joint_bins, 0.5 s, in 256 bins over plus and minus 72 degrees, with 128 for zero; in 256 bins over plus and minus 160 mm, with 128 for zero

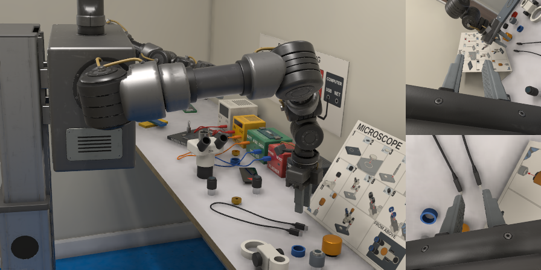R joints 100 4 -127 83 -50 11 39, 580 -68 80, 7 8 -99, 75 66 11, 29. L joints 80 88 -100 127 2 28 -4, 435 273 310, 37 -92 -10, -25 1 -97, 29. Torso joints 705. Base. Camera 4 -1352 716, 22 93 -31, 98 -22 3

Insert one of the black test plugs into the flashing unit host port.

121 125 129 118 127 128 117 67 128 128 128 128 128 128 127 67 129 128 128 128
